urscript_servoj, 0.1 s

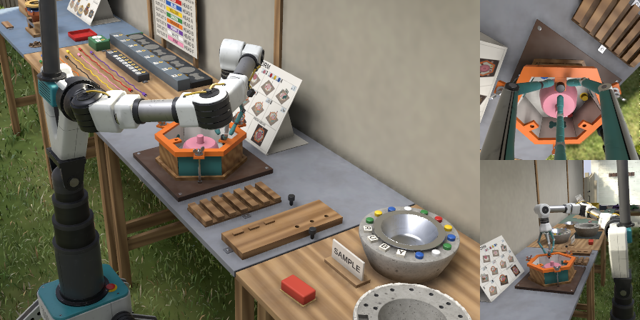R joints 108 55 -95 98 -76 97 44, 499 -223 144, -7 5 -100, -100 0 7, 33, tips 0 -22 199, 19 12 200, -21 13 200. Torso joints 302. Base. Camera -581 -1978 1138, 48 74 -47, 84 -55 -1
servoj([1.8913, 0.9580, -1.6572, 1.7125, -1.3342, 1.6862, 0.7651])
rq_move(206)
set_thumb([0.000, -0.022, 0.199])
set_index([0.019, 0.012, 0.200])
set_middle([-0.021, 0.013, 0.200])
set_torso([0.302])
set_base([0.000, 0.000, 0.0000])

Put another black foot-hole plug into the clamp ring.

servoj([1.9167, 1.0104, -1.6464, 1.6625, -1.3426, 1.7433, 0.6962])
rq_move(193)
set_thumb([0.000, -0.028, 0.199])
set_index([0.023, 0.014, 0.200])
set_middle([-0.023, 0.014, 0.200])
set_base([0.000, 0.000, 0.0002])
